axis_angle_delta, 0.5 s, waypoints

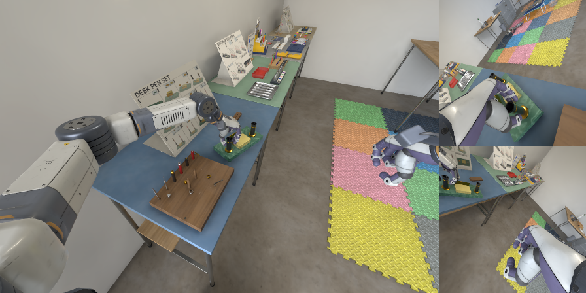R 470 -300 1012, 0 1 -100, 100 1 0, 11, tips 18 28 107, 18 66 108, 6 43 74, -10 40 66, -21 39 59. L 677 90 855, 0 0 -100, -64 77 0, 28, tips 15 -25 124, 24 -68 125, 7 -69 125, -9 -39 63, -22 -40 57. Head 12 44. Camera 131 17 1351, 71 15 -69, 21 -98 0

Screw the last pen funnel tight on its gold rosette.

right position: 0.0 0.0 0.0; rotation: -0.45 0.01 0.89 0.1; gripper: 1.2; thumb: 0.0 0.0 0.0; index: 0.0 0.0 0.0; middle: 0.0 0.0 -0.1; ring: 0.0 0.0 0.0; little: 0.1 0.0 0.0
left position: 0.0 -0.2 0.0; rotation: -0.01 0.00 1.00 49.2; gripper: 2.7; thumb: 0.1 0.1 0.0; index: 0.0 0.0 -0.1; middle: 0.0 -0.1 0.0; ring: 0.0 -0.1 0.2; little: 0.1 0.1 0.3
head: 0.1 0.0
